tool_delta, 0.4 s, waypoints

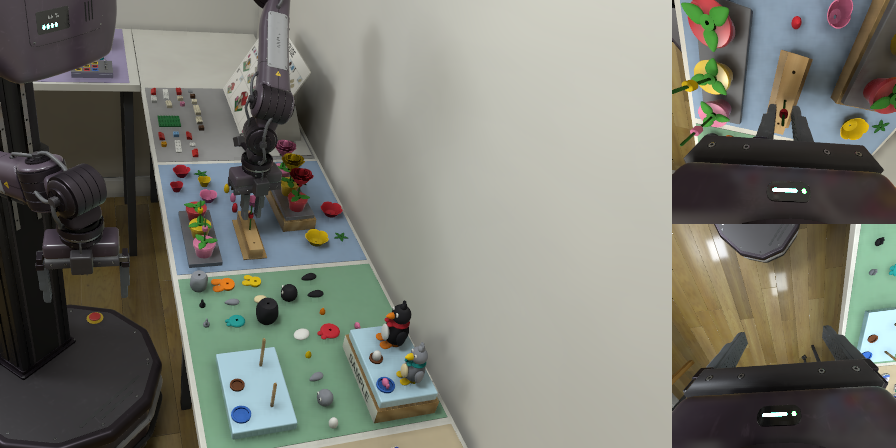R -297 802 805, 0 100 0, 97 0 26, 110. L -54 896 1217, -1 100 0, 89 1 46, 21. Base. Camera 975, 10 59 80, 99 -16 0

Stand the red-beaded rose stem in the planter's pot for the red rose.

R500500500 L500500500500499500497 B500500500
